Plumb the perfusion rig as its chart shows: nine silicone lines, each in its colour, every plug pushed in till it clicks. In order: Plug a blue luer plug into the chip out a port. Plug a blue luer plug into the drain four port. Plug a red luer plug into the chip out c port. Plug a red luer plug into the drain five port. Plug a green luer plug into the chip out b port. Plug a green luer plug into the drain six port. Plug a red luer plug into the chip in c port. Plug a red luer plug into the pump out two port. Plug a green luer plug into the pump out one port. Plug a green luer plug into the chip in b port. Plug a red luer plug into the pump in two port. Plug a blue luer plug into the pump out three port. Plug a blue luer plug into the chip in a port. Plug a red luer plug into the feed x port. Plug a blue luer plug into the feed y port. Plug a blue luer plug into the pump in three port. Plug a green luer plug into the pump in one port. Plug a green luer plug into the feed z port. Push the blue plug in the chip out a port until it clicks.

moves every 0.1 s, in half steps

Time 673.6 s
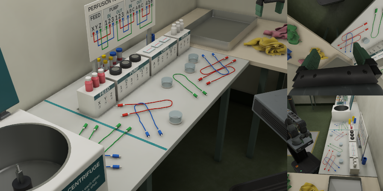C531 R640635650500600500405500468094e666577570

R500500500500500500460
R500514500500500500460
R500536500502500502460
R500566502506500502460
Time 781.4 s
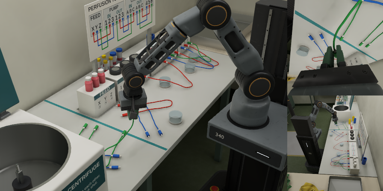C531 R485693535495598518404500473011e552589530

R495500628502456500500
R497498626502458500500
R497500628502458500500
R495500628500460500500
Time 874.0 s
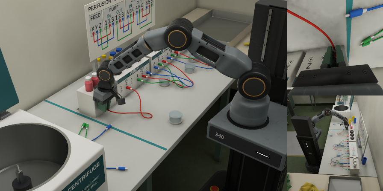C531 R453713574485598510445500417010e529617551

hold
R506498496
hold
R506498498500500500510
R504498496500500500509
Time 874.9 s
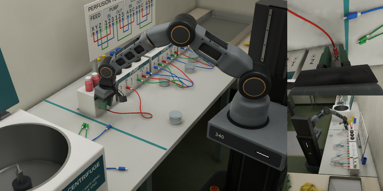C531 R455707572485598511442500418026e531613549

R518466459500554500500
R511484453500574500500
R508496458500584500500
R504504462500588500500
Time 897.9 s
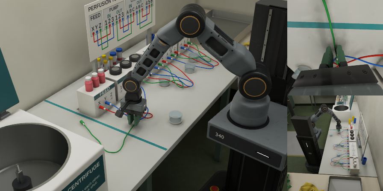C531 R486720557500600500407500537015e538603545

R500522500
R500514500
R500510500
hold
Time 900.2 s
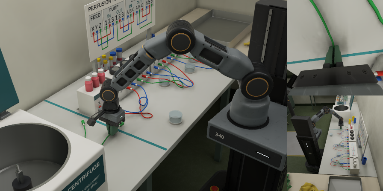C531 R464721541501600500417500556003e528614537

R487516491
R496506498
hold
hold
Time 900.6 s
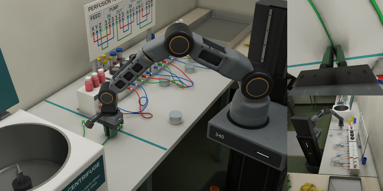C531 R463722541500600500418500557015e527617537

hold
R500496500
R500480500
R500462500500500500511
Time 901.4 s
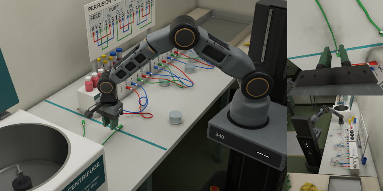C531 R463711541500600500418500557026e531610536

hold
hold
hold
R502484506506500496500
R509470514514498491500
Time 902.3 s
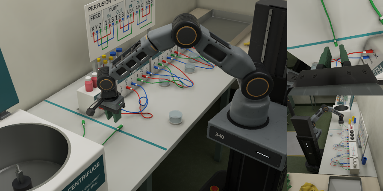C531 R467706547509599514417500556026e532608536

R507514510
R502512504
hold
hold
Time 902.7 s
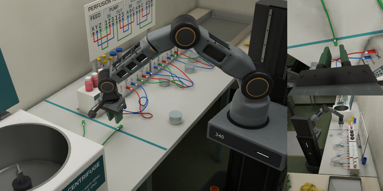C531 R468708548510598516417500555026e532609536

R500500500
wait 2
R502518504
R507538510
R509552512
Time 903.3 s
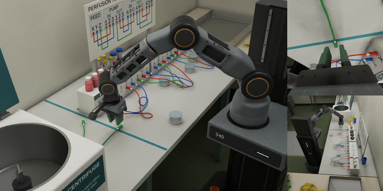C531 R468711549510598516417500555026e531611537

R507552512
R504542508
R502530504
R500518500500502500500
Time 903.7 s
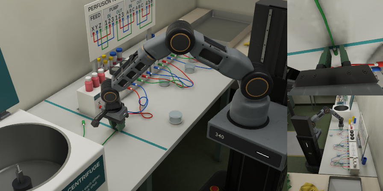C531 R469721551510598516417500555026e528615538

R500512500
R500506500
hold
R502502500500500500474
hold
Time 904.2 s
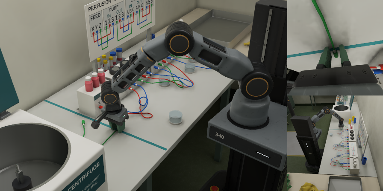C531 R469722551510598515417500556026e527616538

R500504500
hold
hold
hold
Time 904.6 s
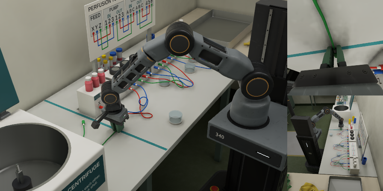C531 R469722551510598515417500556011e527616538

hold
hold
hold
hold
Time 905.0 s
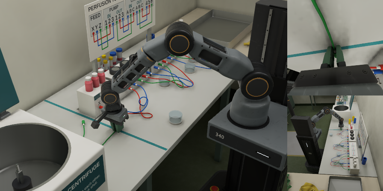C531 R469722551510598515417500556010e527616538

R502482496502498500500
R503460488502492500500
R506434466500474500500
R511426445500452498500
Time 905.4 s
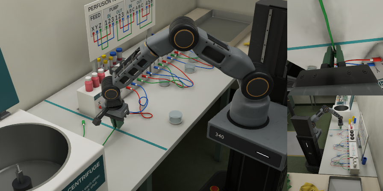C531 R470713546508598517411500545010e530611536

R512426431500434500500
R514434435500424500500
R524440465500420500500
R532442500500418498500
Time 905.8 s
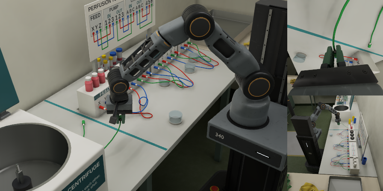C531 R473700536499598519400499498010e541599530

R534460540500418498500
R530480570500418500500
R527496587500420500500
R525500595502424500500
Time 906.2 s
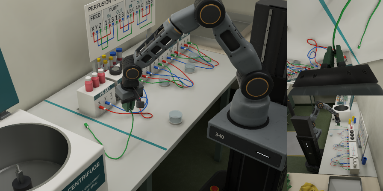C531 R481695550488598514423499437010e550590536

R524506605502436500500
R522514613502452498500
R517522619502474498500
R511530622502490500500
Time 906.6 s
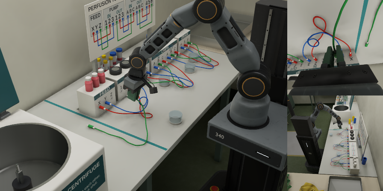C531 R485698575485598510444500417010e552591547

R501540622
R494546612
R487546599
R482542581
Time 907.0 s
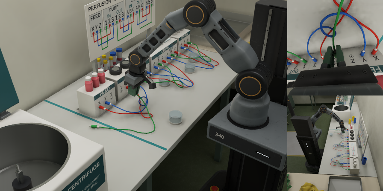C531 R484707597484598510444500417010e547599559

R477536555
R476526531
R481514515
R488504507
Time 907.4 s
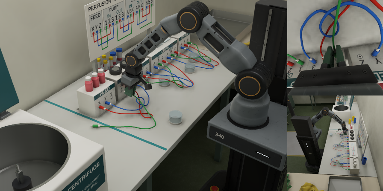C531 R480712604484598511444500417010e542607565

R494500502
hold
hold
hold
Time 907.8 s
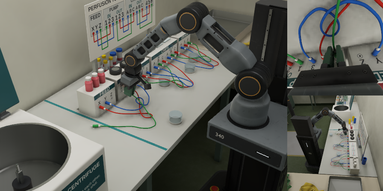C531 R479712604484598511444500417010e542607565

hold
R496502504498500496500
R492502506496500494500
R487502511
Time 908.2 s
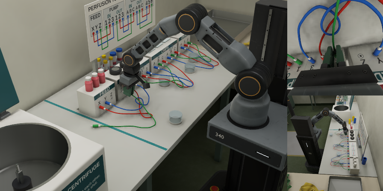C531 R478713605487599509444500417010e541609566

R487500511
R490500507
hold
hold
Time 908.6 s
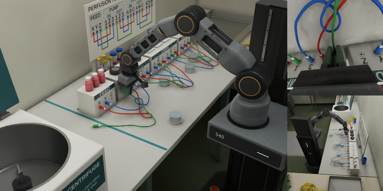C531 R476713606487599509444500417010e540611566

R484500509
R475500517
R475500517
R477500515
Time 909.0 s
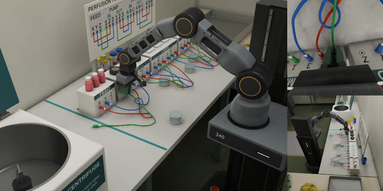C531 R475713607488599508444500417010e539613567

R481500513
R483500511
R492500504
R502500498
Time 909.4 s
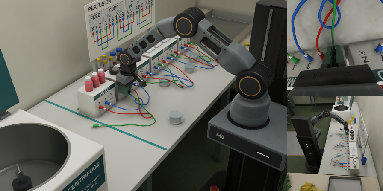C531 R475713607488599508444500417010e539613567

R504500496
hold
hold
R504498498500500500510
R504496498500500500516
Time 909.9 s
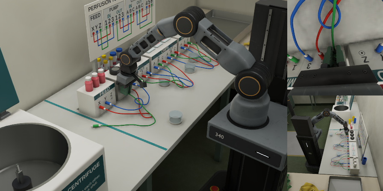C531 R475713607486599509444500417010e539612567

R509474489
R509454477500498500500
R491456440500486500500
R469470406500472500500
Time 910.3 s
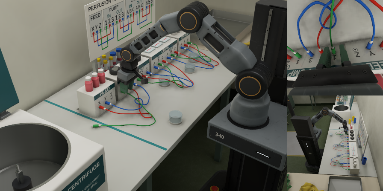C531 R475706601486599509448500415026e542606563

R450488387500458500500
R439498383500448502500
R434508386500444502500
R432510388500444502500
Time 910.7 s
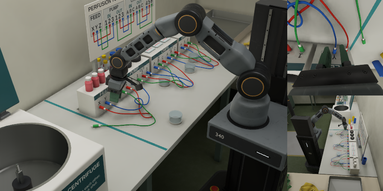C531 R465704580483598504475500403026e537606553

R438512397500450502500
R447512413500462502500
R460510436498476502500
R473508455498488502500
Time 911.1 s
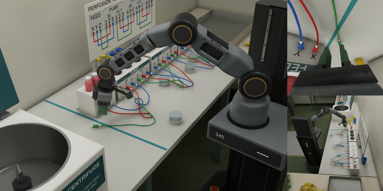C531 R452707558482598498509500400026e531611545

R487508479
R496508494
R500506500500500500500
hold
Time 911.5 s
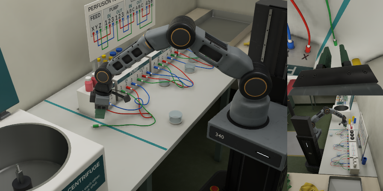C531 R450708556481598498510500401026e530613544

R500500500
hold
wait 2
R496518500
R492538500
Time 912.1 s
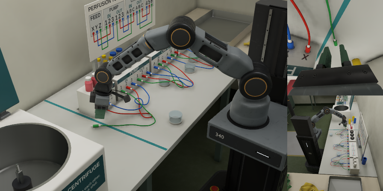C531 R450709556481598498510500401026e529614544

R490552501500502500500
R490552499
R492542498
R494530500
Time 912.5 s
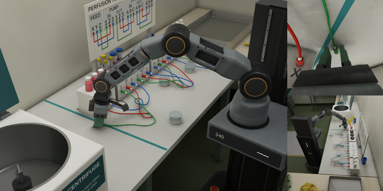C531 R448719556481598498509500400026e525621545

R496518500
R500512500
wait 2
R500504500500500500473
hold
R500506500
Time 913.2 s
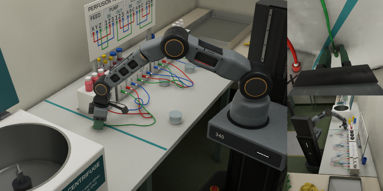C531 R448722556481598498509500400026e525623545

hold
hold
hold
hold
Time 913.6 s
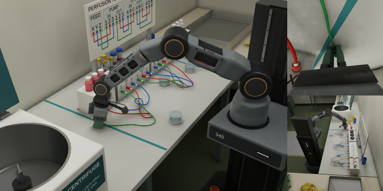C531 R448722556481598498509500400011e525623545

hold
hold
hold
R500484498
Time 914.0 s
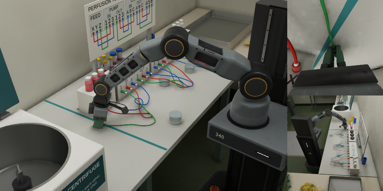C531 R448722556481598498509500400010e525623545

R500460496
R495426488
R499412488500502500500
R529432522500506500500
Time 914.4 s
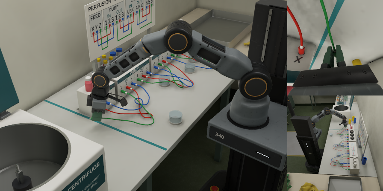C531 R447709554481598498509500400010e528616543

R564468563500516500500
R575492582500542500500
R570500578500566498500
R566508576500576498500
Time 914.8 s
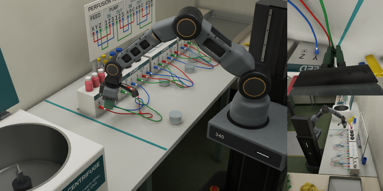C531 R461705568481598504481500402010e536605549

R560512577500572500500
R548520575500552500500
R532526568500528500500
R509530550
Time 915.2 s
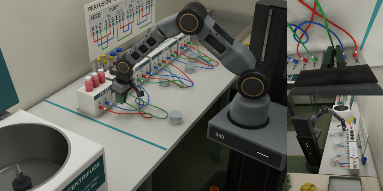C531 R471709584484598510445500416010e539605555

R490524531
R485516515
R486506509
hold
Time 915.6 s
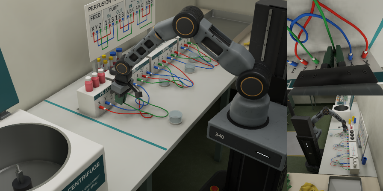C531 R469713589484598510445500417010e537609558

hold
R500500500
hold
hold
R492500504
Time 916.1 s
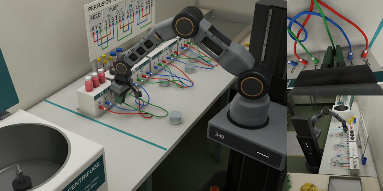C531 R469713589484598510445500417010e537609558

R487500511
R483500513
R483498513
R477500515
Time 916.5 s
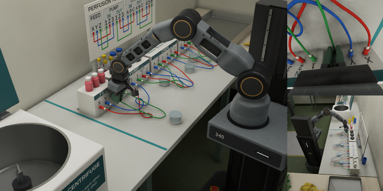C531 R466713591484598510445500417010e535612559

R473500520
R471500518
R475500515
hold
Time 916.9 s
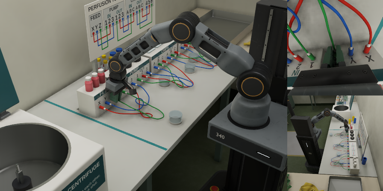C531 R464713592487599509445500417010e534615560

hold
R490500507504502506500
R500500500
R504500498
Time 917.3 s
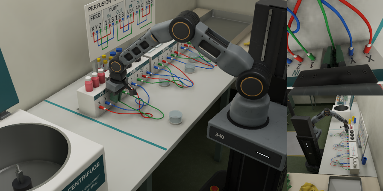C531 R464713592485598510444500417010e534613559

hold
R504498498500500500500
hold
hold
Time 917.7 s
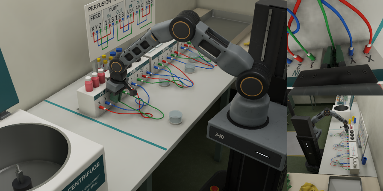C531 R464713592484598511444500417010e535613559

R502498500500500500510
R504496500500500500516
R510478495
R521456489500500500537
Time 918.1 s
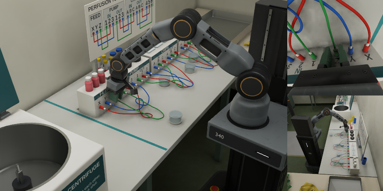C531 R465710591484598511444500417026e535611559

R545444477
R568438470
R573418472
R563402478
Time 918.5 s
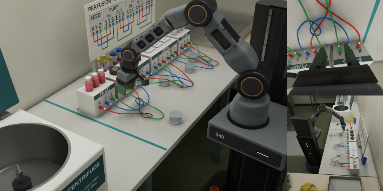C531 R478694586484598511444500417050e547597554

R555390483
R551390485
R549406485
R547428485
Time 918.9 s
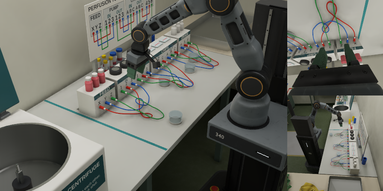C531 R489674583484598511444500417050e563585547

R541454488
R534476490
R520496495
R508504498
